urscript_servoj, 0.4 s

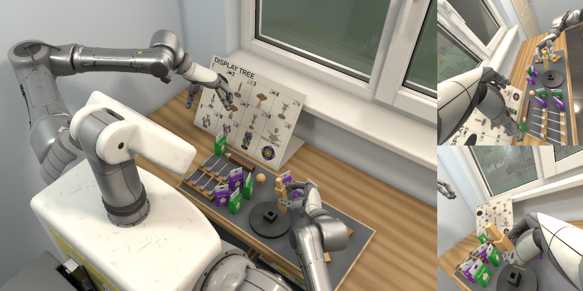R joints 10 27 -37 115 40 -36 52, 545 -8 174, -5 84 -53, 98 14 12, 18, tips 16 33 134, 26 68 135, 7 67 135, -11 47 60. L joints 51 85 -50 125 89 -50 3, 569 295 354, 0 0 -100, -64 77 0, 104, tips 9 10 133, 25 -112 135, 6 -113 135, -11 -113 131. Torso joints 865. Base. Camera -141 -380 1192, 51 47 -72, 63 -77 -5
servoj([0.1794, 0.4696, -0.6376, 2.0061, 0.6948, -0.6207, 0.9004]) # right
rq_move(210) # right
set_thumb([0.016, 0.033, 0.134]) # right
set_index([0.026, 0.068, 0.135]) # right
set_middle([0.007, 0.067, 0.135]) # right
set_ring([-0.011, 0.047, 0.060]) # right
servoj([0.8880, 1.4765, -0.8733, 2.1901, 1.5478, -0.8682, 0.0575]) # left
rq_move(0) # left
set_thumb([0.009, 0.010, 0.133]) # left
set_index([0.025, -0.112, 0.135]) # left
set_middle([0.006, -0.113, 0.135]) # left
set_ring([-0.011, -0.113, 0.131]) # left
set_torso([0.865])
set_base([0.000, 0.000, 0.0000])

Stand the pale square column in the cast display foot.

servoj([0.0792, 0.2837, -0.5929, 1.9499, 0.5698, -0.6223, 1.0161]) # right
rq_move(246) # right
set_thumb([0.017, 0.059, 0.124]) # right
set_index([0.024, 0.055, 0.130]) # right
set_middle([0.006, 0.055, 0.129]) # right
set_ring([-0.011, 0.046, 0.061]) # right
servoj([0.8895, 1.4732, -0.8744, 2.1891, 1.5448, -0.8701, 0.0602]) # left
set_base([0.000, 0.000, -0.0002])
